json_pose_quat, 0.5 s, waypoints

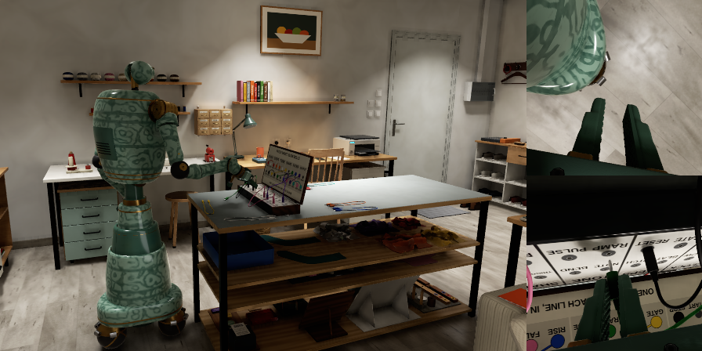R 440 -501 887, 74 -19 -64, 25 97 -1, 10. L 106 259 554, -19 0 -98, -1 100 0, 20. Base. Camera -1311 -1936 1404, 77 60 -20, 62 -79 1
{"right": {"position": [0.440, -0.501, 0.887], "rotation": [0.421, 0.112, 0.898, -0.056], "gripper": 0.010}, "left": {"position": [0.106, 0.259, 0.554], "rotation": [0.096, 0.003, -0.995, 0.000], "gripper": 0.020}, "base": [0.000, 0.000, 0.000]}

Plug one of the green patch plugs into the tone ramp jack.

{"right": {"position": [0.441, -0.501, 0.877], "gripper": 0.000}, "left": {"position": [0.106, 0.260, 0.554]}}
